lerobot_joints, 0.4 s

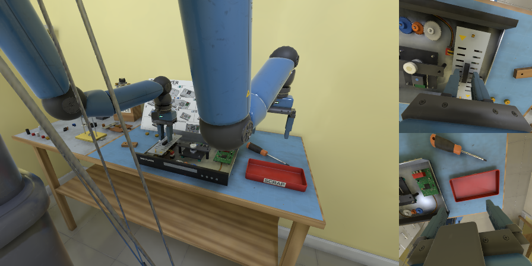R joints 18 7 109 0 -115 -18, 444 -331 180, 0 0 -100, 0 -100 0, 94. L joints -20 6 90 0 -96 20, 453 83 74, 0 0 -100, -1 100 0, 30. Torso joints 793. Base. Camera -161 -307 436, 85 32 -43, 36 -93 1
{"right_j1.pos": 17.6, "right_j2.pos": 6.6, "right_j3.pos": 108.7, "right_j4.pos": 0.0, "right_j5.pos": -115.2, "right_j6.pos": -17.6, "right_grip.pos": 100, "left_j1.pos": -19.7, "left_j2.pos": 6.2, "left_j3.pos": 89.9, "left_j4.pos": -0.2, "left_j5.pos": -96.0, "left_j6.pos": 20.1, "left_grip.pos": 32, "t1.pos": 793.4, "forward.pos": 0.0, "left.pos": 0.0, "turn_left.pos": 0.0}

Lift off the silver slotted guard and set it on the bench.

{"right_j1.pos": 17.6, "right_j2.pos": 6.6, "right_j3.pos": 108.7, "right_j4.pos": 0.0, "right_j5.pos": -115.2, "right_j6.pos": -17.6, "right_grip.pos": 100, "left_j1.pos": -19.6, "left_j2.pos": 6.2, "left_j3.pos": 87.6, "left_j4.pos": -0.2, "left_j5.pos": -93.7, "left_j6.pos": 20.1, "left_grip.pos": 27, "t1.pos": 793.4, "forward.pos": -0.1, "left.pos": 0.0, "turn_left.pos": 0.0}
